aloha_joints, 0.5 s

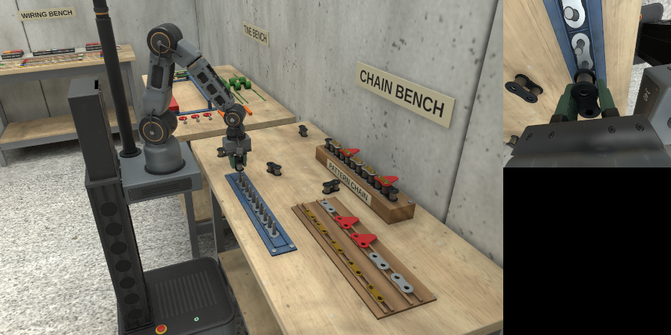R joints 28 6 139 0 34 -118, 316 -137 83, 0 0 -100, -100 0 0, 33. Torso joints 539. Base. Camera -35 -1404 770, 27 84 -47, 95 -32 -4
[0.495, 0.113, 2.434, 0.003, 0.593, -2.064, 0.35, 0.539, 0.000, 0.000, 0.000]

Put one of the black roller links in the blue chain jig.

[0.495, 0.143, 2.438, 0.004, 0.559, -2.065, 0.24, 0.539, 0.000, 0.000, 0.000]
